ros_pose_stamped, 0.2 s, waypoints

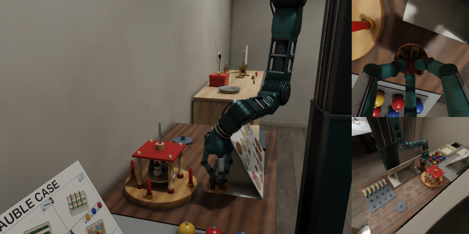R 311 237 108, -2 -1 -100, -93 36 1, 17, tips 0 -15 152, 15 9 152, -15 9 152. Base. Camera 341 1203 612, 11 -95 -29, -99 -11 -1
pose: {position: {x: 0.3114, y: 0.2374, z: 0.1076}, orientation: {x: 0.566, y: -0.824, z: -0.001, w: 0.009}}
gripper: {position: 0.0166}
thumb: {thumb_x: 0.0000, thumb_y: -0.0152, thumb_z: 0.1519}
index: {index_x: 0.0152, index_y: 0.0088, index_z: 0.1520}
middle: {middle_x: -0.0148, middle_y: 0.0085, middle_z: 0.1518}
base: {forward: 0.0000, left: 0.0000, turn_left: 0.000}

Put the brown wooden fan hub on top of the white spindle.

pose: {position: {x: 0.3386, y: 0.2464, z: 0.1565}, orientation: {x: 0.561, y: -0.828, z: 0.002, w: 0.000}}
gripper: {position: 0.0025}
thumb: {thumb_x: 0.0000, thumb_y: -0.0052, thumb_z: 0.1470}
index: {index_x: 0.0022, index_y: 0.0008, index_z: 0.1451}
middle: {middle_x: -0.0028, middle_y: 0.0016, middle_z: 0.1448}
base: {forward: -0.0004, left: 0.0000, turn_left: 0.001}
